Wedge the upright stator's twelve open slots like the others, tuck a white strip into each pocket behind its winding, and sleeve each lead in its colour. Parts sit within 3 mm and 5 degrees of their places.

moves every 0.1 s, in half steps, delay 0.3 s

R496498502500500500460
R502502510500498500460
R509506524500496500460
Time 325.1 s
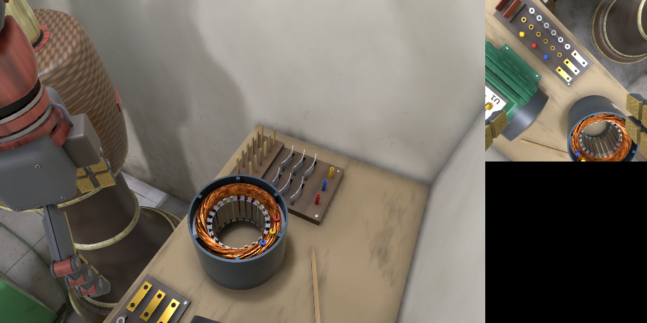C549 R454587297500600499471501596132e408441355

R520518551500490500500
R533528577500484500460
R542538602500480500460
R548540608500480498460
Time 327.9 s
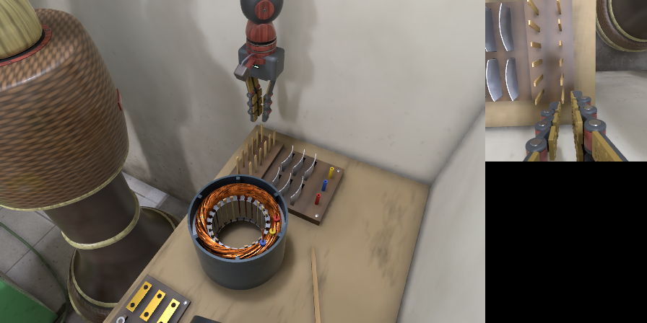C549 R507638408500600499413500549013e459473405

hold
hold
R496496500
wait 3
R504514500
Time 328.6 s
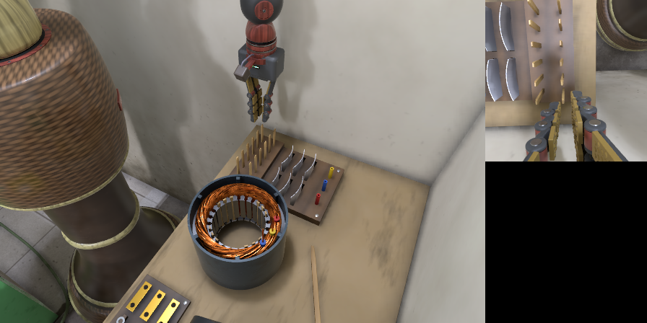C549 R507638408500600500413500549013e458473405

R510528500
R508540500
R504536500
R500522500
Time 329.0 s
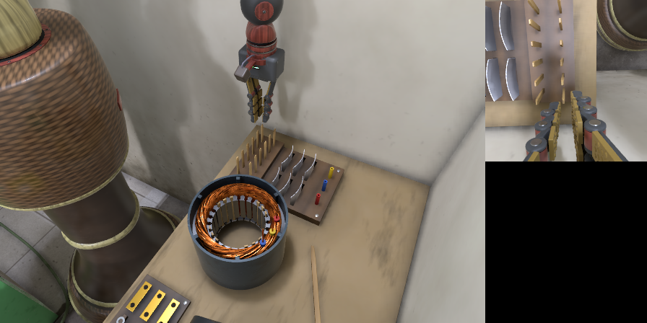C549 R508642408500600500413500549013e460475405

hold
R498498500
R496498500502500500487
hold
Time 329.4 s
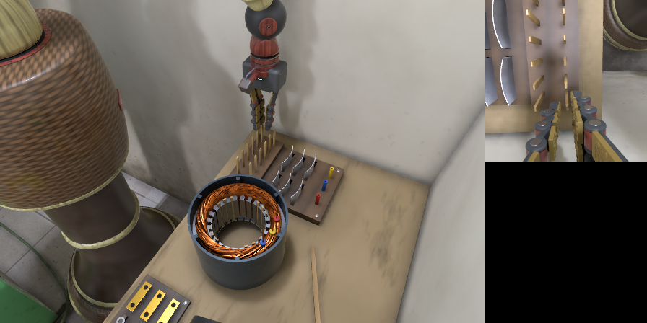C549 R509646408500600500413500549013e463480405

hold
hold
hold
hold
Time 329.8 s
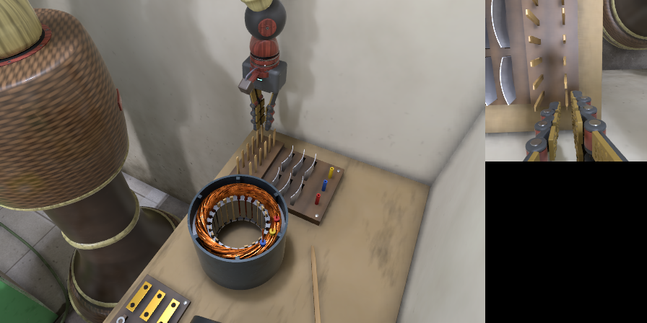C549 R509646408500600500413500549009e463480405

hold
hold
hold
hold
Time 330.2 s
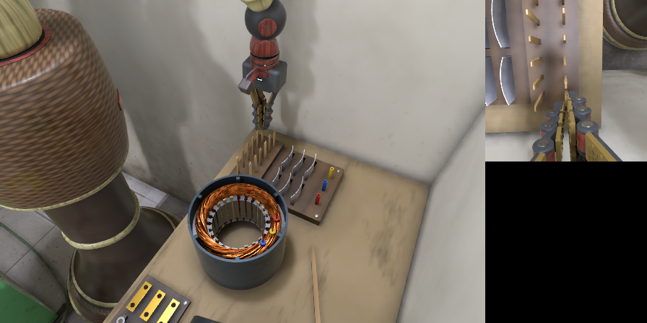C549 R509646408500600500413500549002e463480405

R498484500
R498468500
R498446500
R496432500500502500500
R498420498500504500500
R494414494500510502500
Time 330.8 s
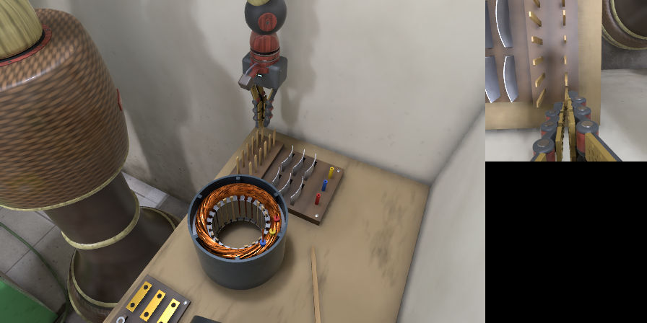C549 R508639408500600500413500549002e460476405

R487408477500532502500
R480406457500556500500
R472426435500580500500
R467456423500598502500
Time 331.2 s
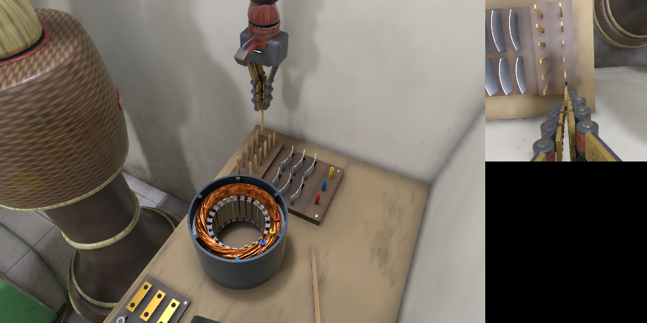C549 R508624407500600500418500557002e452463403

R463482419500608504500
R465490419498608502500
R463492419498608502500
R461492418498608500500
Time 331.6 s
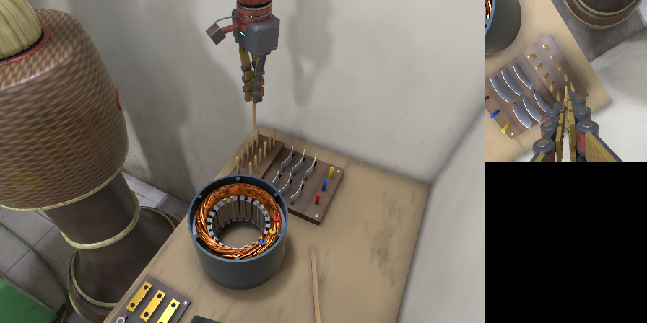C549 R501613391500600501477499597002e443454395

R463490419498608500500
R463490421498608500500
R463492421498608502500
R463492421498608502500
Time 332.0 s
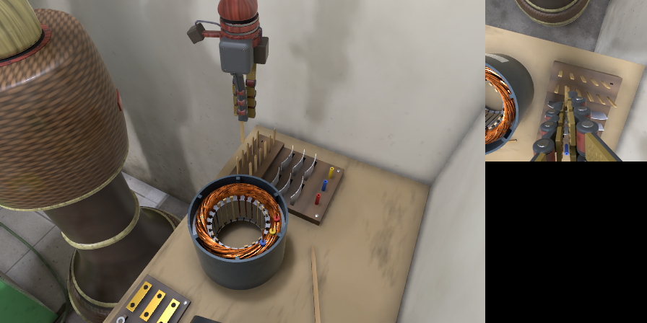C549 R495612376501600500541499591002e439452386

R463492421498606502500
R463490421500606500500
R463492421500608500500
R465494421498606500500
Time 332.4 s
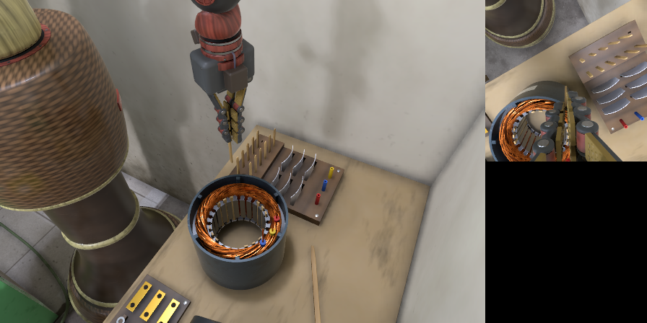C549 R487610358500600500595500530002e435450377

R469512431498594502500
R474530445498576502500
R483542467498546502500
R492538488498518500500
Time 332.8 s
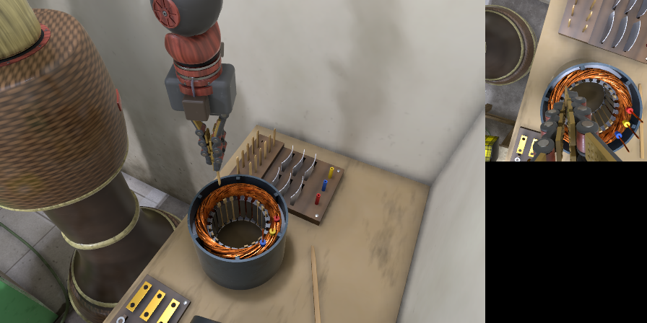C549 R481611343500600501593500462002e431451369

R496522502
R498506504
hold
hold
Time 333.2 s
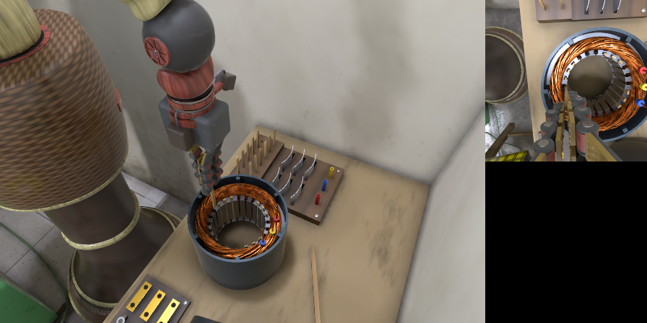C549 R480618340500600500587500450002e434455364

hold
R496504500
R494510500
R492512500
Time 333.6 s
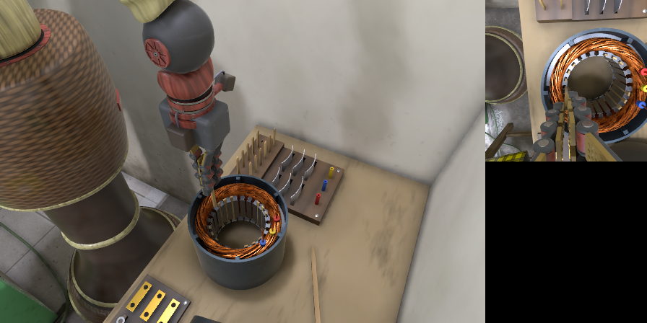C549 R480618340500600500587500450002e434456364

R492512500
R494512500
R494516500
R496520500
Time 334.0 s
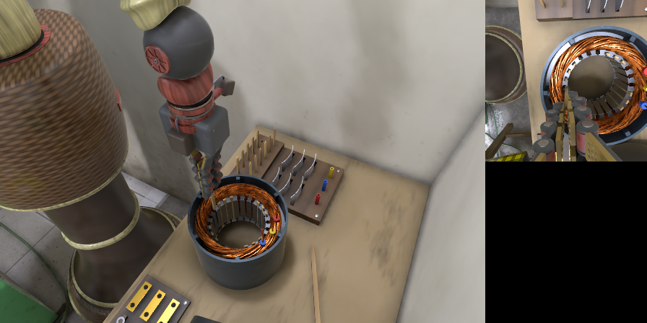C549 R479620339500600500587500450002e435457363

R496528502
R496540502
R496552502
R496550502
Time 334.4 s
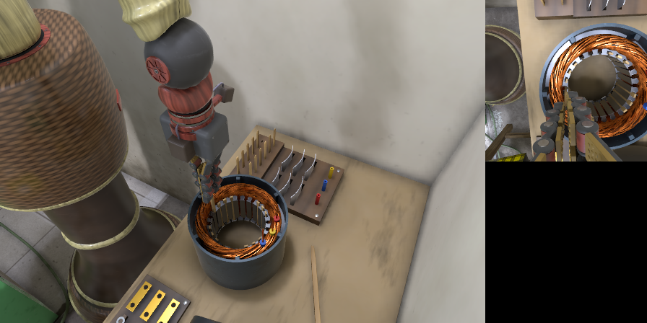C549 R479624339500600500587500450002e437460362

R494542502
R494528502
hold
hold
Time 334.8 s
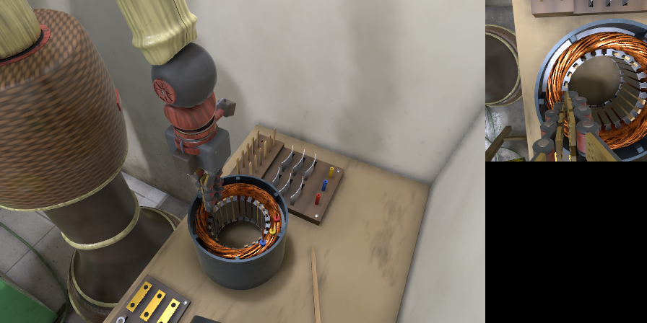C549 R479632339500600500587500450002e441465360

hold
R496504502500498500510
R496504502500498500503
R496502502
R496494502
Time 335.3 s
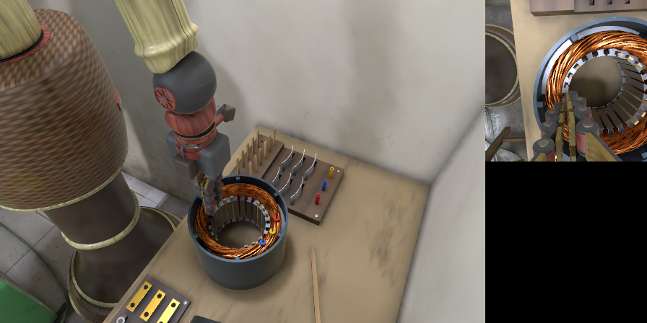C549 R479633339500600500587500450002e442467359

R498482500
R500470500
R500470500498498500492
R506482496500484500500
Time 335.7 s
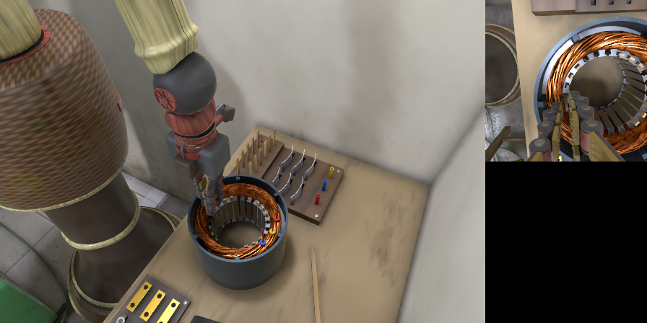C549 R479632339500600500587500451008e441466360

R514492493500466500500
R516498491500432500500
R514498493500402500500
R506498496500382500500
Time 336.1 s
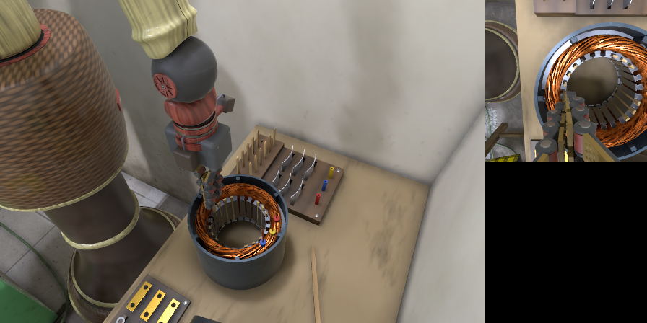C549 R481628338500600500592500461000e440463360

R500498500500376500500
R498498502500376500500
R498498502500382500500
R496498502500408500500
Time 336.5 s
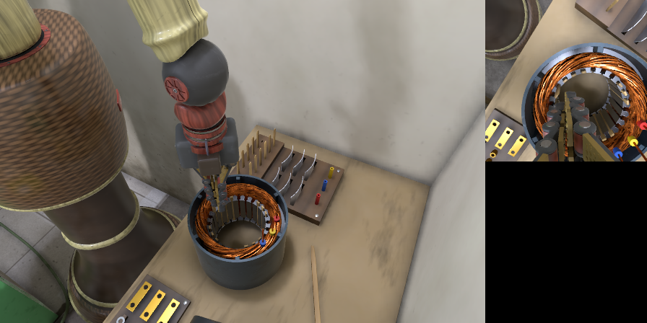C549 R483628337500600500594500534000e441464360

R496500502502436500500
R496508502502468500500
R496520502500488498500
R496538502
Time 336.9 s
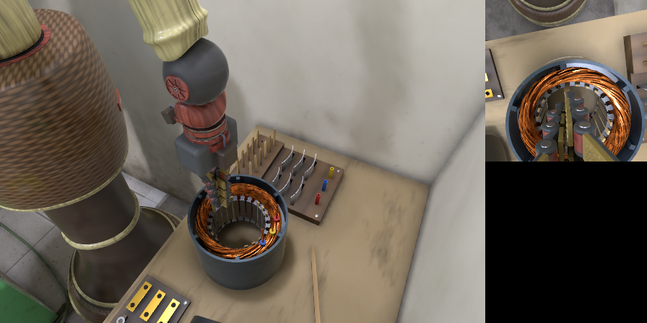C549 R483629337500600500551500586000e441464360

R496552500
R496558500
R494546502
R494530502
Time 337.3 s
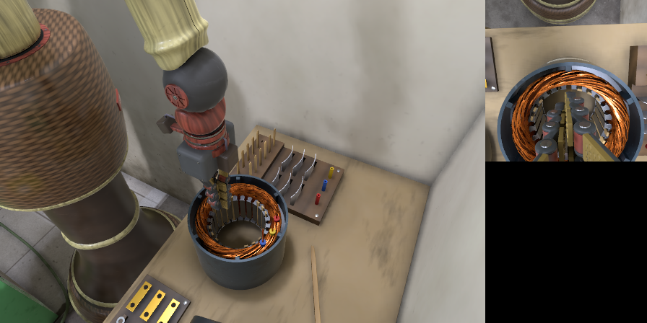C549 R483634338500600500549500587000e444468359

hold
hold
R496502502
R498488500
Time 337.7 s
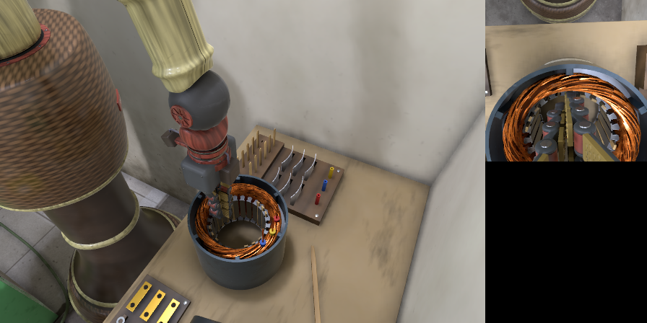C549 R483639337500600500549500587000e446472357

R500456502500500500500
R502424510500494500500
R512422543498472500500
R521448579500448500513
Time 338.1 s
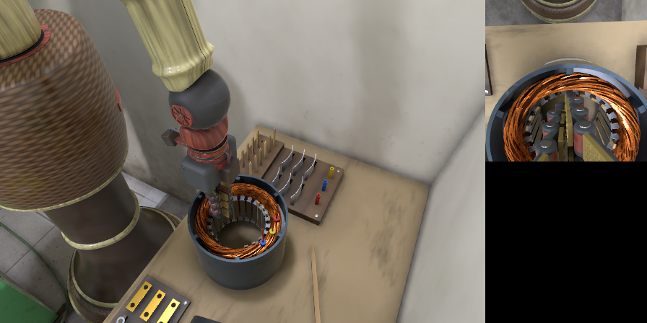C549 R483636337500600500549500587000e445470358

R532482607500430500500
R538504614500422500500
R538516618502420500500
R538516618502420500500
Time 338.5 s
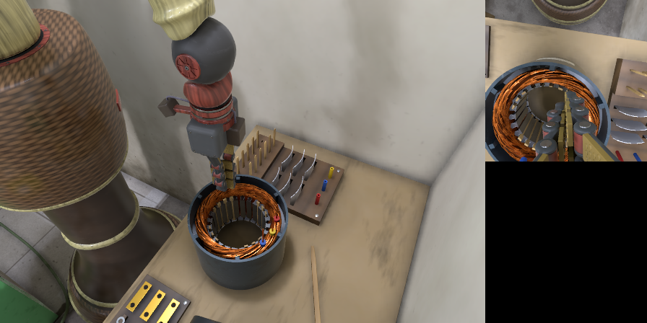C549 R488625353500600499514501599000e443461369

R536514617502418500500
R538514618502418498500
R538516618502420498500
R536518615502422498500
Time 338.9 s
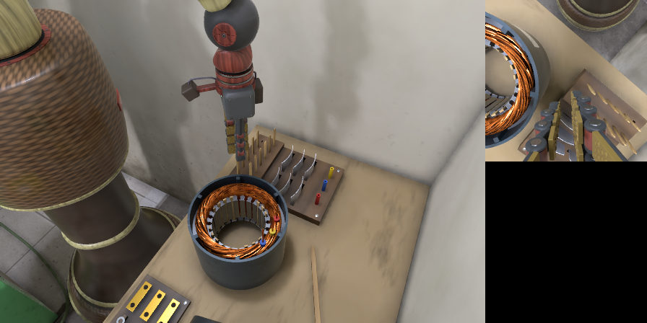C549 R495629374499600499466501594013e449464383

R534526605502428500500
R527536587502440500500
R516542553502464500500
R503538520502486498500
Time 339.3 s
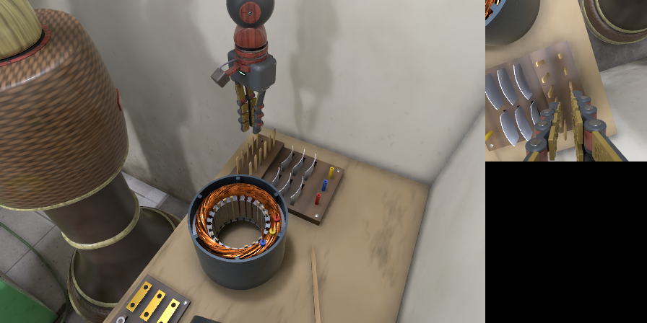C549 R504634399500600499419501559013e455468397

R498524500
R498508496502500498500
hold
hold
